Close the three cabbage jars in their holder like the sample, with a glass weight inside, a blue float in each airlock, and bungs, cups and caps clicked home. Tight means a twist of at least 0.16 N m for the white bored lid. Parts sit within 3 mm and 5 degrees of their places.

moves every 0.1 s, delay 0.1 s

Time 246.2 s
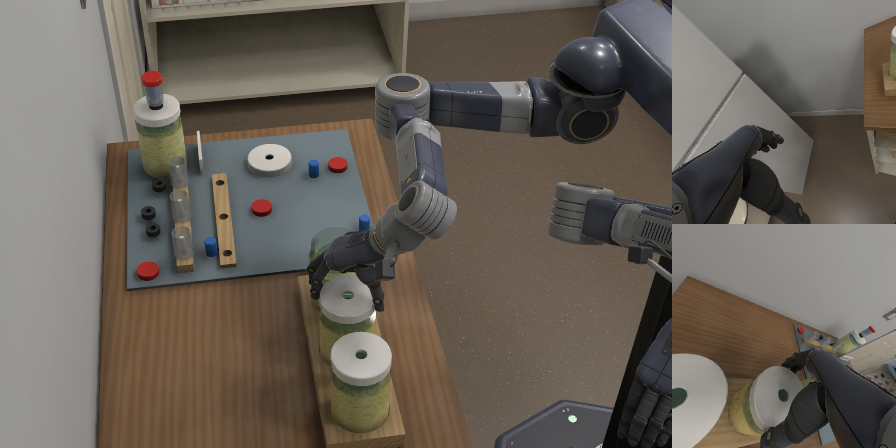C543 R507783514500600500406500535090t514494624i525599625m506599625r490543556l478542551e532739583 L608768450500600500561500579096t515512623i521394624m504394625r487393622l472396602e599752529

R501499500500486500500i499506499r500499503l501498503e501494513
R501500500500470500500r500498507l500498505
R502500501500461500500r500499504
R502500501500460500500
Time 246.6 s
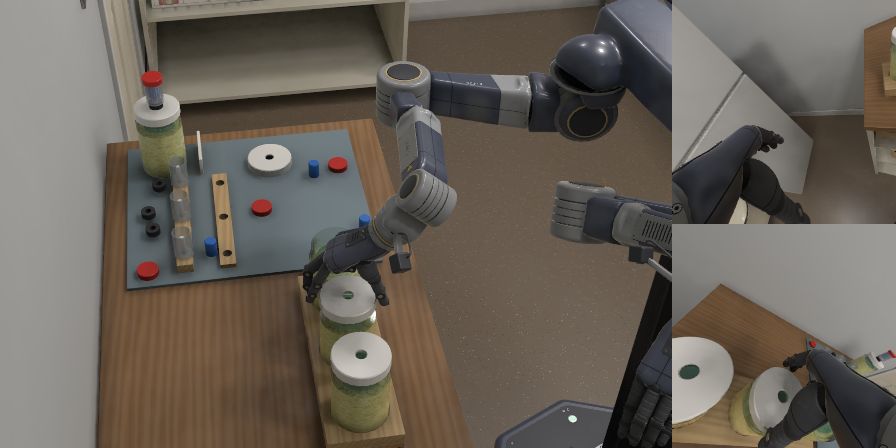C543 R507783514500600500400500506096t515488623i524606624m506606625r490541561l478539555e532737589 L608768450500600500561500579096t515512623i521394624m504394625r487393622l472396602e599751529

R502499500500473501500r500500502l501500502
R501499499500489501500
Rr500500502l501500502
Rr500500502l500500502
